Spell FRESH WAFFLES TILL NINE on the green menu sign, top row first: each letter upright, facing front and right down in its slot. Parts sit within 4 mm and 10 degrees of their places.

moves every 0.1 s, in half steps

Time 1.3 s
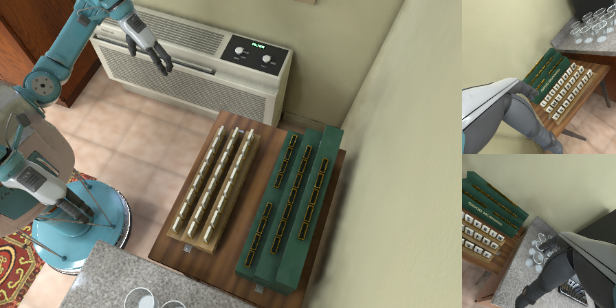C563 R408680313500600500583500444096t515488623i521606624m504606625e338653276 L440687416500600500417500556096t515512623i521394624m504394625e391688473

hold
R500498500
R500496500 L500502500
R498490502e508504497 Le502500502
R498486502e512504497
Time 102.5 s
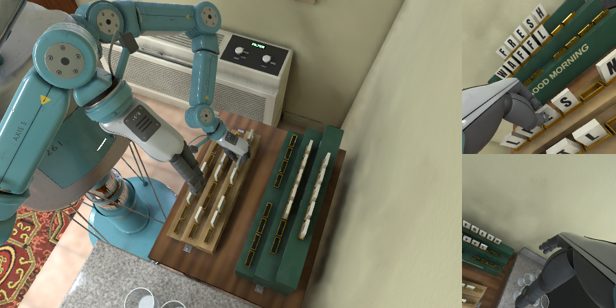C563 R472629311500600500580500440096t515488623i521606624m504606625e405620287 L501762376511599496406512531000t515462624i516444625m506456570e474686453

L502454498m500500497
L503434493
L506418487m500500497e515464504
L511408476e519466493
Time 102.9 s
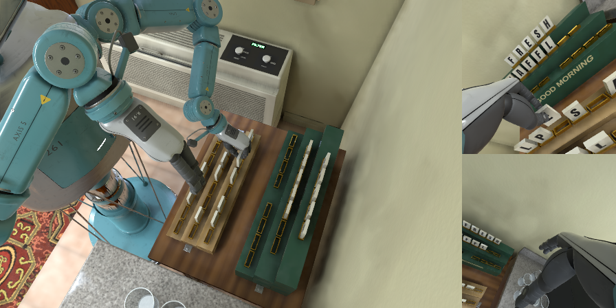C563 R472629311500600500580500440096t515488623i521606624m504606625e405620287 L502749375511599496406512531000t515462624i516444625m506456567e476681455

L517404463m500500497
L522408454
L526412446m500499498
L529418437
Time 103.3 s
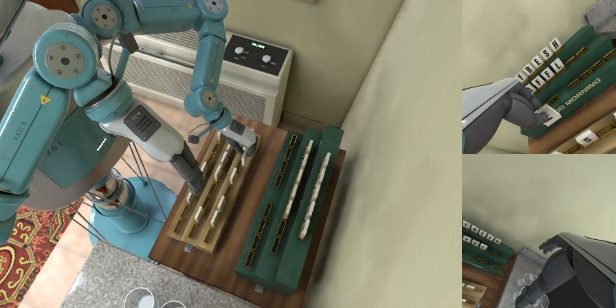C563 R472629311500600500580500440096t515488623i521606624m504606625e405620287 L506732368511599496406512531000t515462624i516444625m506456564e481677449

L532426429
L535434424
L539444420e528492417
L542452413
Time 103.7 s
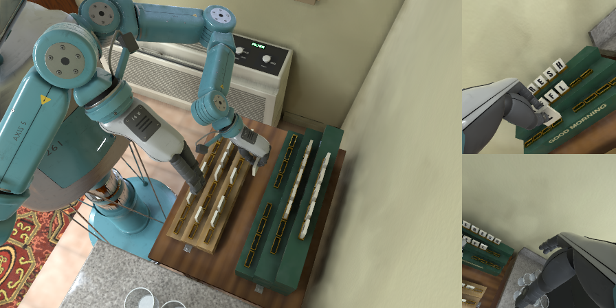C563 R472629311500600500580500440096t515488623i521606624m504606625e405620287 L513717353511599496406512531000t515462624i516444625m506455564e487677434

L541464409
L543478407
L545498406
L543520409
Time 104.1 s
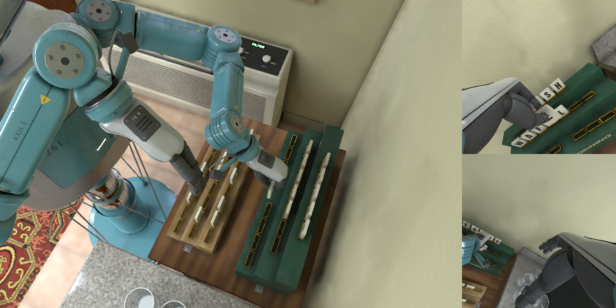C563 R472629311500600500580500440096t515488623i521606624m504606625e405620287 L522711333511599497406511531000t515462624i516444625m506455564e489676413

L537546420
L531572435e484518436
L522584456
L513578478
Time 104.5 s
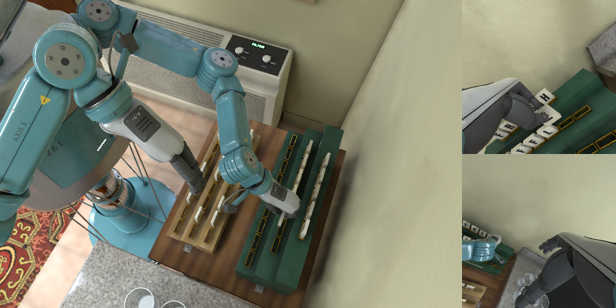C563 R472629311500600500580500440096t515488623i521606624m504606625e405620287 L529723317511599497406511531000t515462624i516444625m506455564e486679399

L505562491
L502544500
L500526500
hold
